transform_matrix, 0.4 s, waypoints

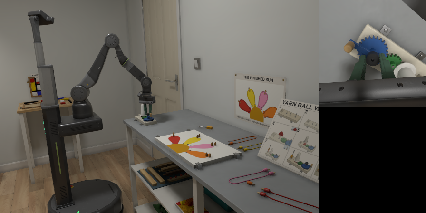R 481 -225 80, -1 0 -100, -62 79 0, 26. Base. Camera -229 -1999 551, 40 89 -22, 90 -42 -6
matrix: -0.788 -0.616 -0.007 0.481 -0.616 0.788 -0.004 -0.225 0.008 0.002 -1.000 0.080; gripper: 0.026
base: 0.000 0.000 0.000

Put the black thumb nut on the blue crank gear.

matrix: -0.968 0.251 -0.008 0.482 0.251 0.968 -0.001 -0.226 0.008 -0.003 -1.000 0.076; gripper: 0.018
